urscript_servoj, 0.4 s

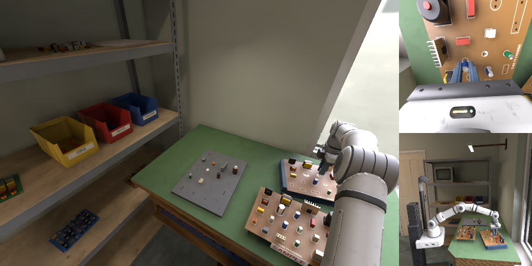R joints 16 55 53 0 72 -105, 746 -200 69, 0 0 -100, -100 2 0, 14. Torso joints 407. Base. Camera 9 176 659, 81 25 -54, 30 -96 0
servoj([0.2843, 0.9662, 0.9238, 0.0015, 1.2503, -1.8339])
rq_move(222)
set_torso([0.407])
set_base([0.000, 0.000, 0.0000])

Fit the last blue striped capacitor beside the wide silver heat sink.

servoj([0.2830, 0.9753, 0.9327, 0.0019, 1.2324, -1.8321])
rq_move(255)
set_base([0.000, 0.000, 0.0001])
